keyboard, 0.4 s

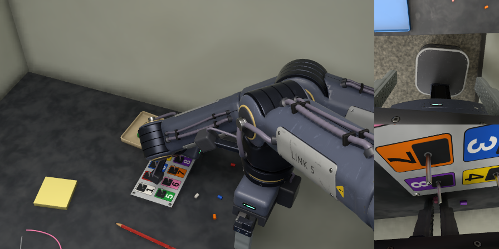R 8 912 835, 34 71 62, -88 0 48, 9. L 100 642 428, 0 100 0, 47 0 88, 110. Camera 928, -1 71 70, 100 1 0

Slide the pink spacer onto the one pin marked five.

R> d1 f1 x3
